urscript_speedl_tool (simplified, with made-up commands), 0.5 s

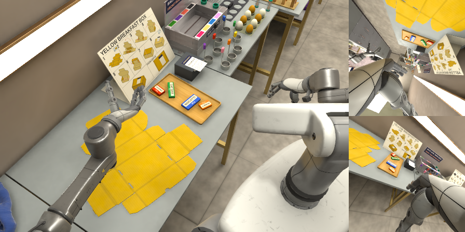R 450 972 843, 0 100 0, -63 0 77, 104, tips 9 -10 133, 25 112 135, 7 113 135, -11 113 131. L -175 773 734, -15 -28 95, -78 -56 -29, 104, tips 9 10 133, 25 -112 135, 6 -113 135, -11 -113 131. Base. Camera 1969, 0 78 62, 100 0 0

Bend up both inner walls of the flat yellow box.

right: speedl(in_tool([0.000, 0.000, 0.000, 0.00, 0.00, 0.00]), a=5)
right: rq_move(0)
right: set_thumb([0.000, 0.000, 0.000])
right: set_index([0.000, 0.000, 0.000])
right: set_middle([0.000, 0.000, 0.000])
right: set_ring([0.000, 0.000, 0.000])
left: speedl(in_tool([0.304, 0.135, -0.079, -0.39, 1.52, -0.93]), a=5)
left: rq_move(0)
left: set_thumb([0.000, 0.000, 0.000])
left: set_index([0.000, 0.000, 0.000])
left: set_middle([0.000, 0.000, 0.000])
left: set_ring([0.000, 0.000, 0.000])
set_base([0.000, 0.000, 0.000])
